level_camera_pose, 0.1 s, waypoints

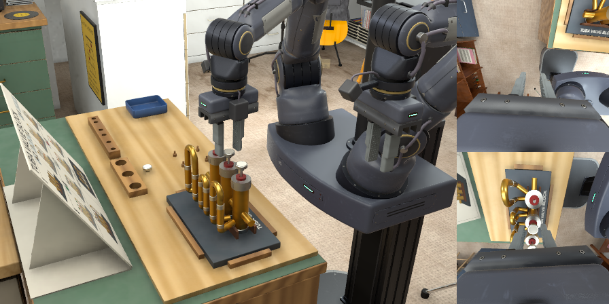R 4 528 982, 0 100 0, 84 0 55, 33. L 259 459 813, 0 100 0, -44 0 90, 29. Base. Camera 1583, 0 48 88, 100 -1 0
R501632496500600500584500555033 L565615453500600500456500590029 B500500500

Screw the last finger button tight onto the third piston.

R499627498500600500584500554033
